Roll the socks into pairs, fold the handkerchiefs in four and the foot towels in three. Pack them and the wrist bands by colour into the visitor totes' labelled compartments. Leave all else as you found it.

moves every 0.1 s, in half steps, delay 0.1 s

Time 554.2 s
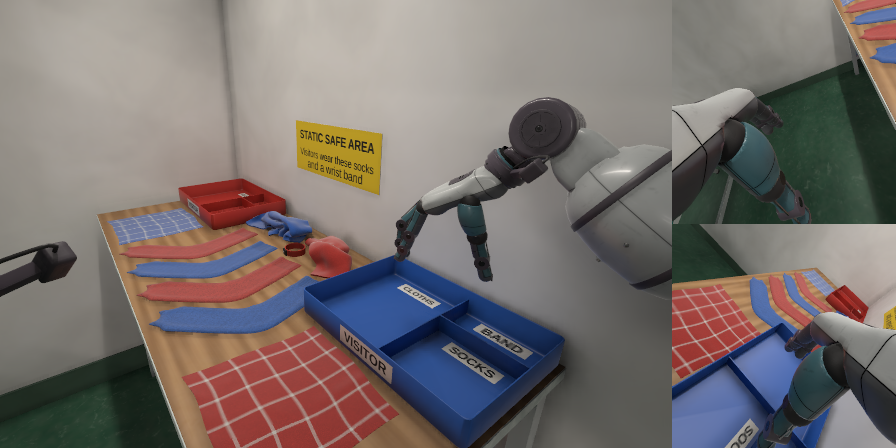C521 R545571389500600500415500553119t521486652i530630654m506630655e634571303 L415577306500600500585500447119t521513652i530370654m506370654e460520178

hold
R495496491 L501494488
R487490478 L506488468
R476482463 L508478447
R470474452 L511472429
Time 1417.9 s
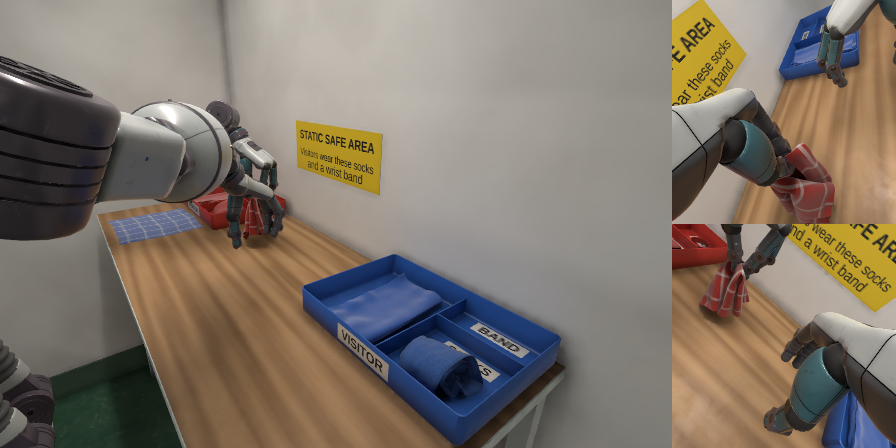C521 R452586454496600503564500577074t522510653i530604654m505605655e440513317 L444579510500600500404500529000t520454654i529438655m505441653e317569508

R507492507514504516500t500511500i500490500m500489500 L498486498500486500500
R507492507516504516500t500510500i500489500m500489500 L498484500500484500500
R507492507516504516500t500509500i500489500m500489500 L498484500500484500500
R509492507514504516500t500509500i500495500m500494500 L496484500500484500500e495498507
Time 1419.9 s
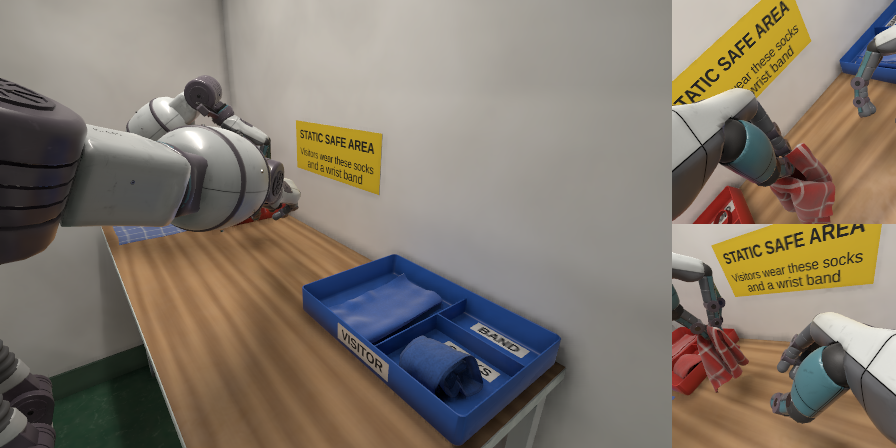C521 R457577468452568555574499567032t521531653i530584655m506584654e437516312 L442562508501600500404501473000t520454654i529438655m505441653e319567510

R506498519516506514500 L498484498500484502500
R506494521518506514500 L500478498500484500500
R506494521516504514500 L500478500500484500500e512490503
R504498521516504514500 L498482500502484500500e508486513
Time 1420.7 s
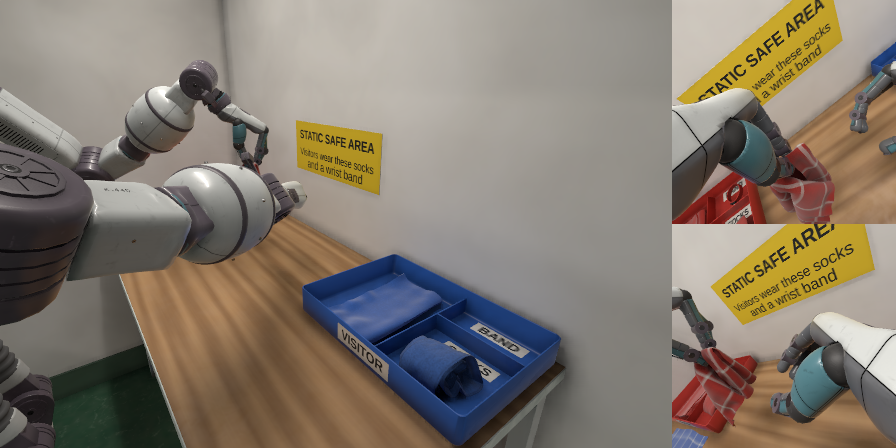C521 R458573478444542572579499562032t521531653i530584655m506584654e430534317 L441554508501600500413501451000t520454654i529438655m505441653e324563512

R504498519515504512500 L498484498500486502500e514490504
R504494517515504510500 L498484498500488500500e508484515
R501500512511504509500 L500488500500490500500e504482519
R499500510507502507500 L500492502500494500500e502484518
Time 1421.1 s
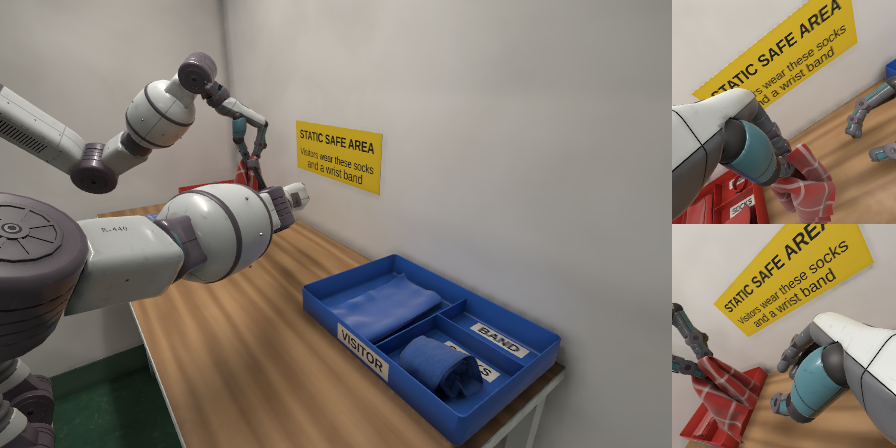C521 R459572481443529577580499560032t521531653i530584655m506584654e424545320 L441551507501600500418500443000t520454654i529438655m505441653e326560514

L500494500500496500500e501488512
hold
R502500500502502500500
hold
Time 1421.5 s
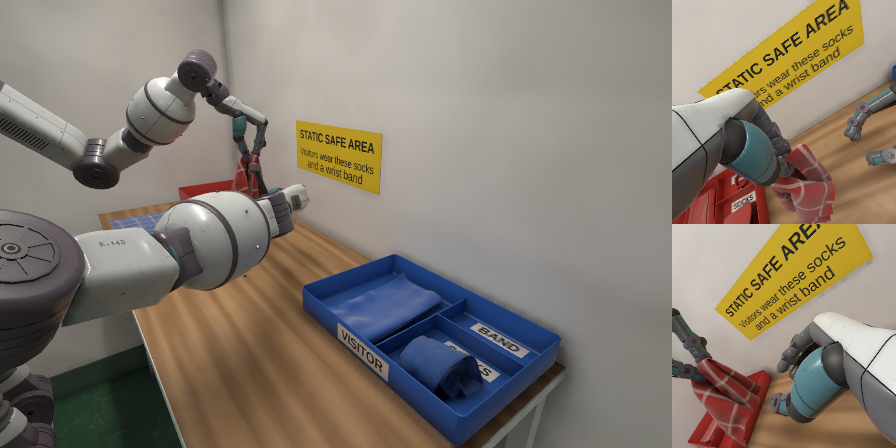C521 R459572482443526578581499559032t521531653i530584655m506584654e423547321 L441550508501600500419500441000t520454654i529438655m505441653e326559515

R498502500500500500500
hold
R500500500
R502498502 L500498502
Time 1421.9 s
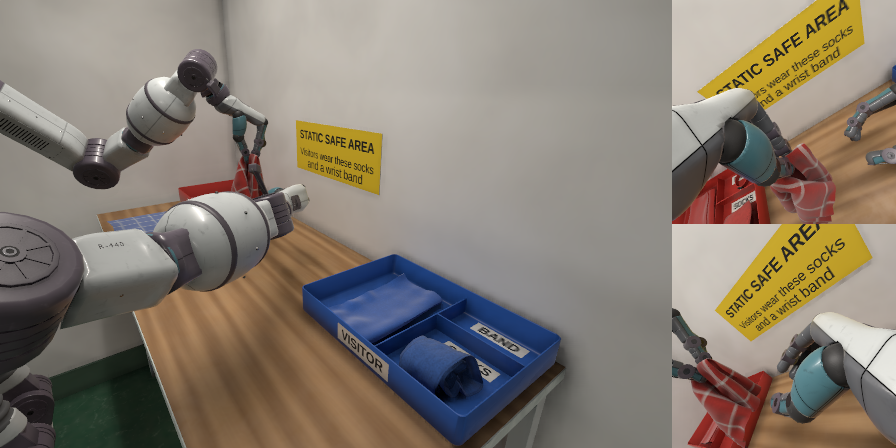C521 R459572482443526578581499559032t521531653i530584655m506584654e423547321 L441550508501600500419500441000t520454654i529438655m505441653e326559515

L502496502
R502498502
hold
hold
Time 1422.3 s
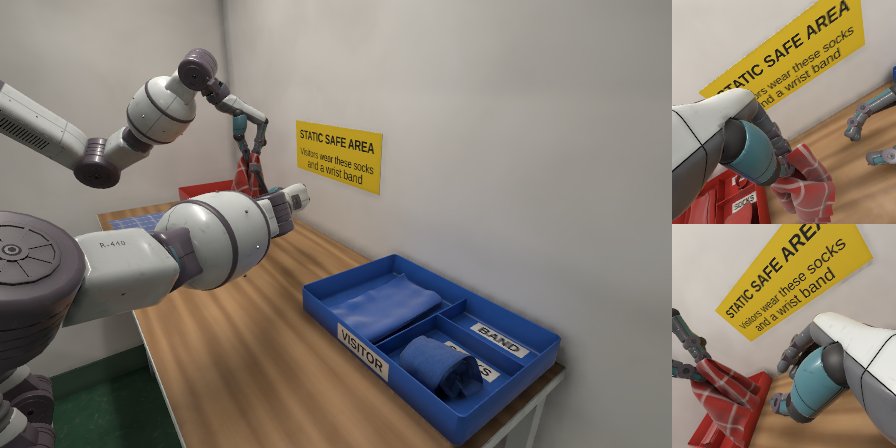C521 R459572483443526578581499559032t521531653i530584655m506584654e423547321 L441549508501600500419500441000t520454654i529438655m505441653e326558515

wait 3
R497498506502500502500
R497498512504500502500
R496498518505500505500
R495496522505500505500e498514518
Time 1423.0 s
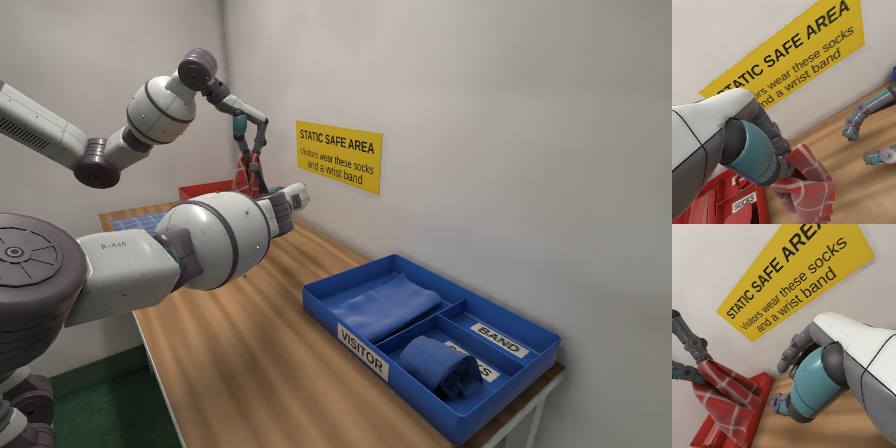C521 R459571484443524579581499559032t521531653i530584655m506584654e422549323 L441549508501600500419500441000t520454654i529438655m505441653e326558515

R493494525505500505500
R493496525507500505500
R493494525507500507500
R491496525507500507500
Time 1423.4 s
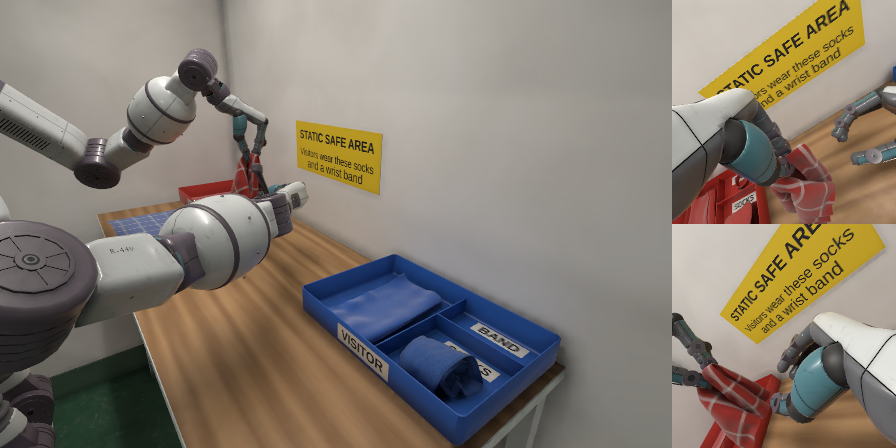C521 R458570490442518579581499559032t521531653i530584655m506584654e421553328 L441549508501600500419500441000t520454654i529438655m505441653e326558516

R493494525507502505500
R493498525507502505500
R493496525505500505500
R491496525505500505500
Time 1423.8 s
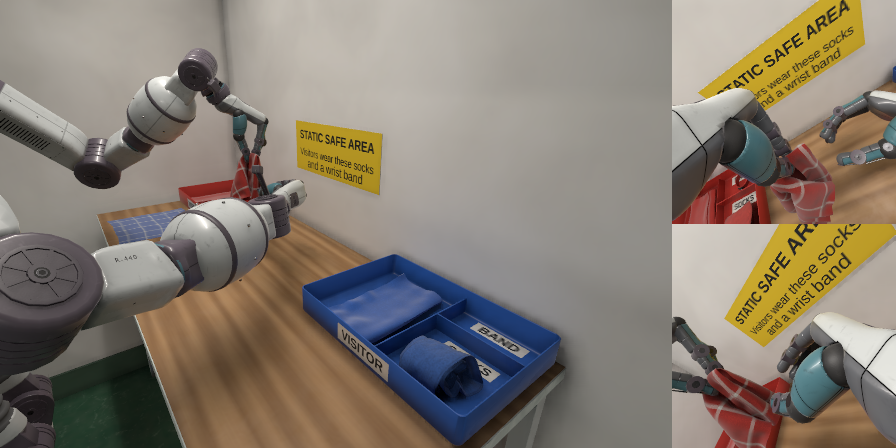C521 R456569495442511580581500559032t521531653i530584655m506584654e418558333 L441549508501600500419500441000t520454654i529438655m505441653e326558516

R489496523
R485500522
R485496520
R483498520
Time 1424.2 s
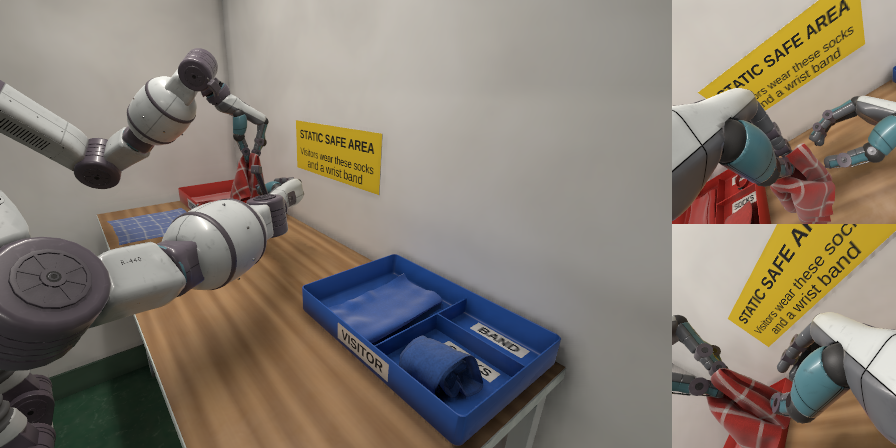C521 R454568500441509581581500559032t521531653i530584655m506584654e418560337 L441549508501600500419500441000t520454654i529438655m505441653e326558516

R481500520
R482502518
R482500516
R482500514e503496506
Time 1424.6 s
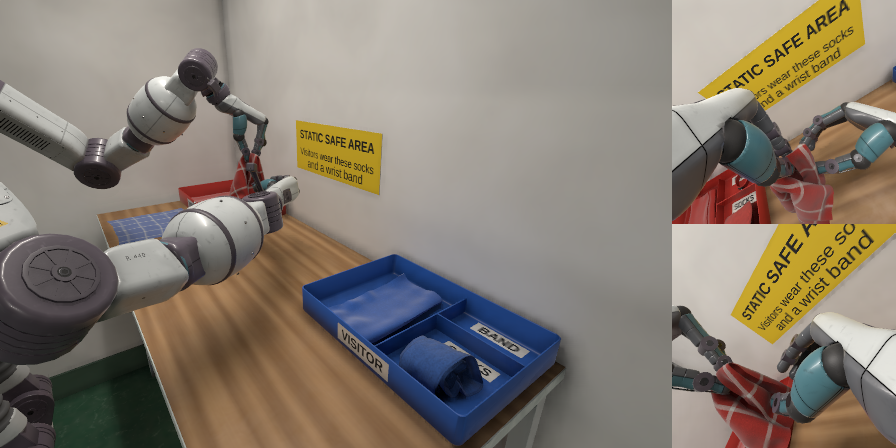C521 R450568504441509581581500559032t521531653i530584655m506584654e418560339 L441549508501600500419500441000t520454654i529438655m505441653e326558516

R487500510e503496506
R493498507e503498504
R496502503e502500502
Re502500502
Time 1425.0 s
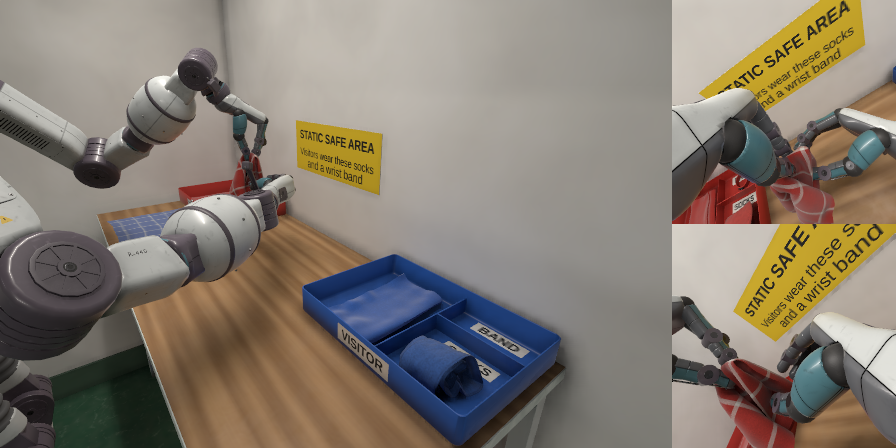C521 R448568506441509581581500559032t521531653i530584655m506584654e419559340 L441549508501600500419500441000t520454654i529438655m505441653e326559515

hold
hold
R498502500
hold
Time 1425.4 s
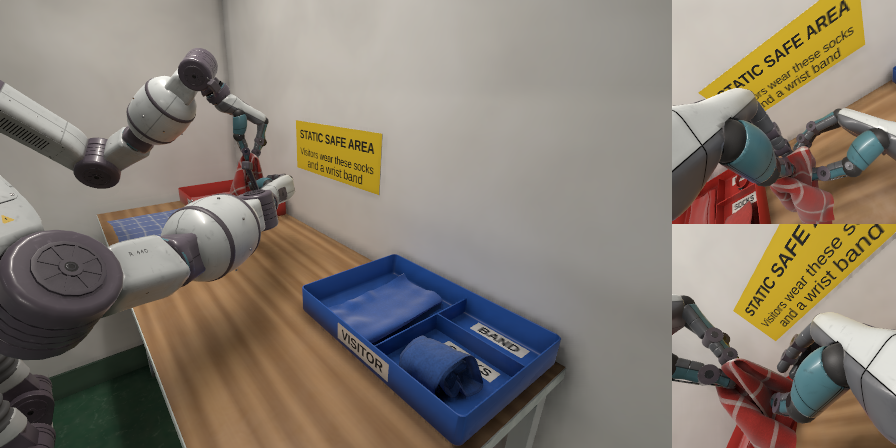C521 R448568506441509581581500559032t521531653i530584655m506584654e419559340 L441549508501600500419500441000t520454654i529438655m505441653e326558515

hold
hold
hold
hold
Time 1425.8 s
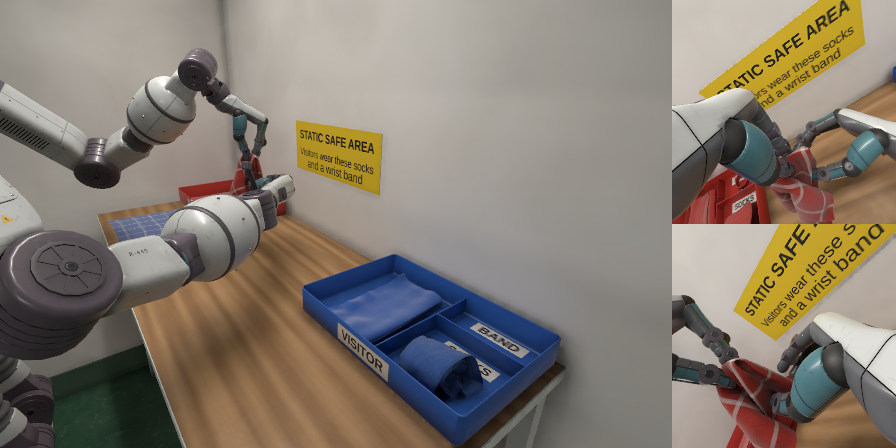C521 R448568506441509581581500559032t521531653i530584655m506584654e419559340 L441549508501600500419500441000t520454654i529438655m505441653e326558515

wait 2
Rt500502500i500498500m500498500
R498500500t500504500i500495500m500496500
R496500502m500496500
Rt500504500i500495500m500496500
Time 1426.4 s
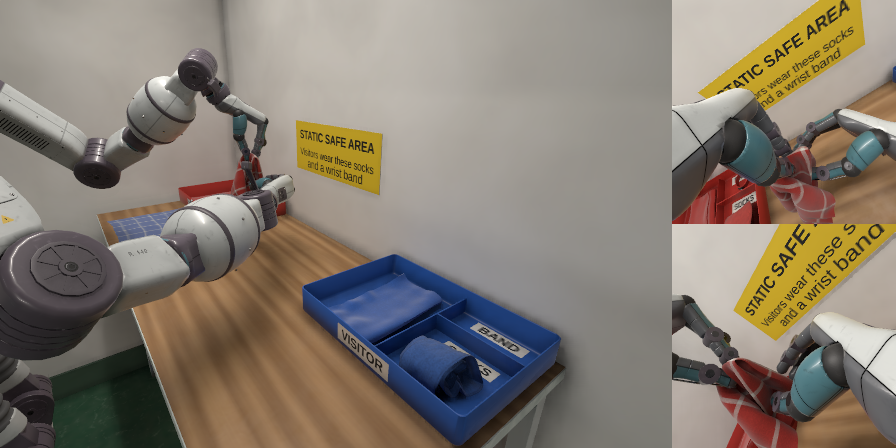C521 R447568506441509581581500559026t521534653i530580655m506581654e419559340 L441549508501600500419500441000t520454654i529438655m505441653e326558515

R498500500i500495500m500496500
R498500500t500503500i500495500m500496500
Rt500503500i500495500m500496500
R496500500502500500500t500503500i500495500m500496500
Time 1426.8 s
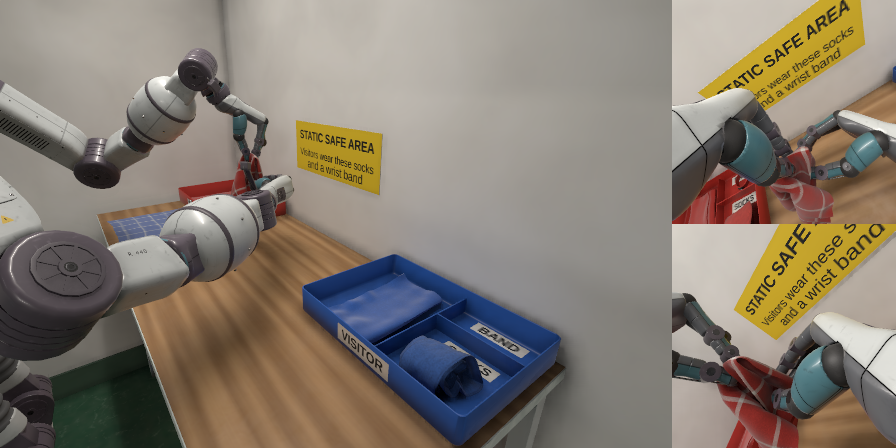C521 R447568506441509581581500559017t521538653i530574655m506576654e419559340 L441549508501600500419500441000t520454654i529438655m505441653e326558515

Rt500503500i500495500m500496500
R496502500t500503500i500494500m500496500
Rt500503500i500494500m500496500
R498500500t500504500i500494499m500495500
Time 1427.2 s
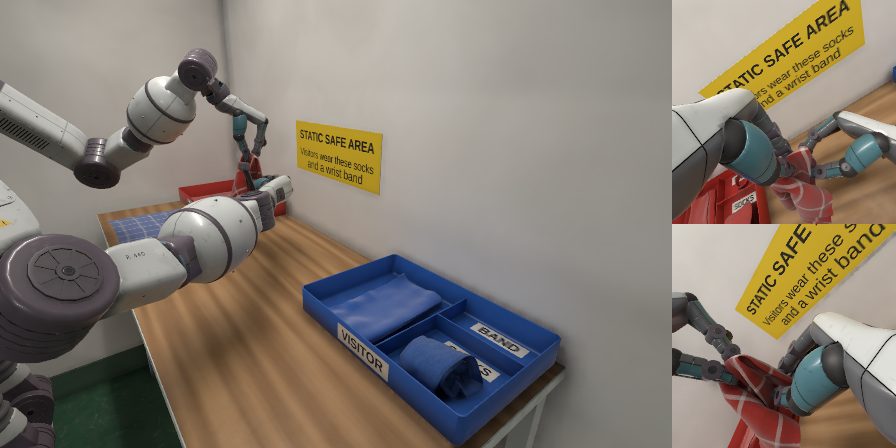C521 R446568506441508581581500559007t522542653i530567655m506571654e418560340 L441549508501600500419500441000t520454654i529438655m505441653e326558516

R496500500i500494499m500495500
Rt500504500i500495499m500495500
Rt500504500m500495500
Rt500505500m500495500
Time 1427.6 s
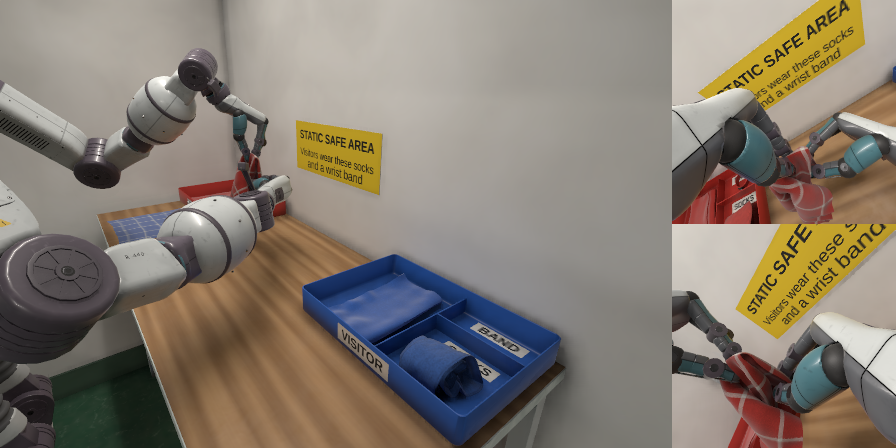C521 R446568506441508581581500559000t522544653i530563655m506565655e418560339 L441549508501600500419500441000t520454654i529438655m505441653e326558515

Rt500506500m500496500
Rt500502500i500499500m500499500
Rt501514496i499491497m500495498
Rt503526490i498482493m501491495
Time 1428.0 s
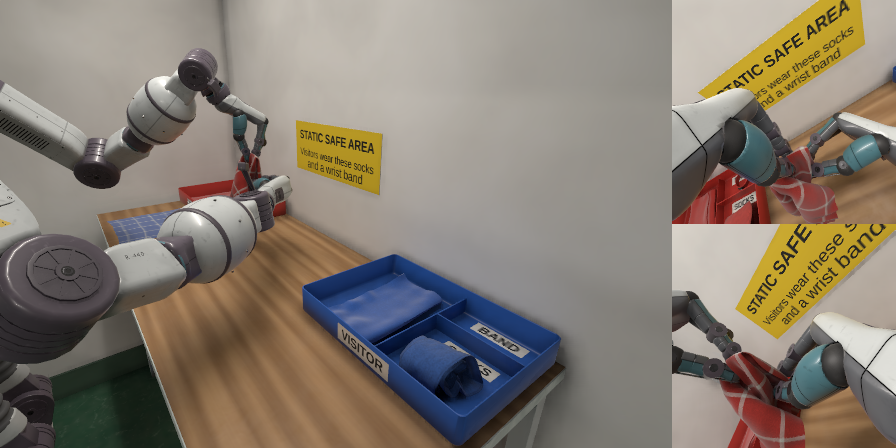C521 R446568506441508581581500559000t521545654i530564655m505562655e418560339 L441549508501600500419500441000t520454654i529438655m505441653e326558515

Rt504535485i498477489m501488493
Ri500476489m501489494
hold
hold
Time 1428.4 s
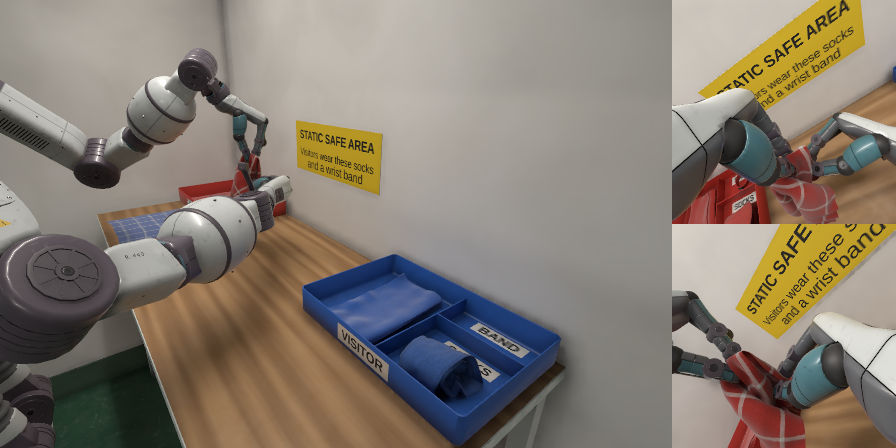C521 R446568506441508581581500559000t521546654i529563655m504558653e418560339 L441549508501600500419500441000t520454654i529438655m505441653e326558515

hold
hold
hold
hold
R504498497498500500500
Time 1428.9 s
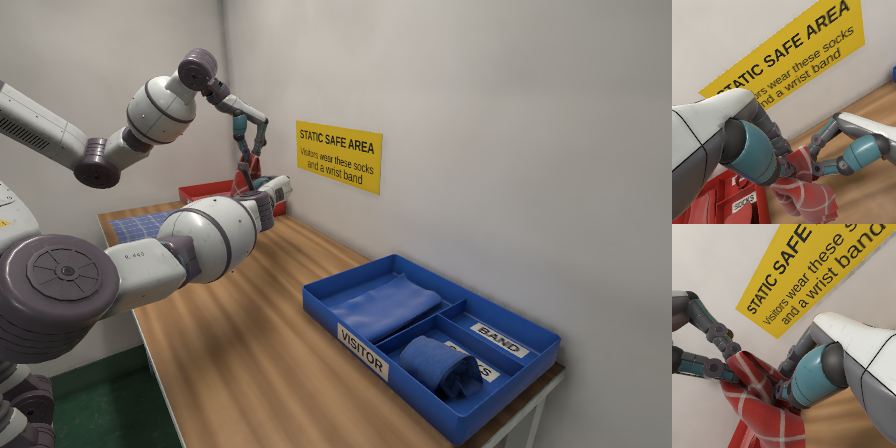C521 R446568506441508581581500559000t521546654i529563655m504558653e418560339 L441549508501600500419500441000t520454654i529438655m505441653e326558515

R509494493496500500500
R513490490494500497500
R516488486495498495500
R516488484493498495500
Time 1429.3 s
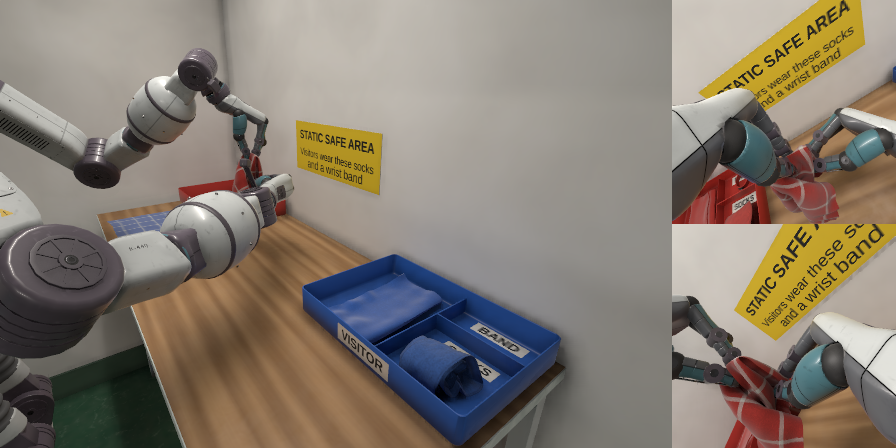C521 R448566504441512580581500559000t521546654i529563655m504558653e422555337 L441549508501600500419500441000t520454654i529438655m505441653e326558515

R516486484493500495500
R518486482493500495500
R518488482493500495500e532454482
R520486484493500493500e532452484
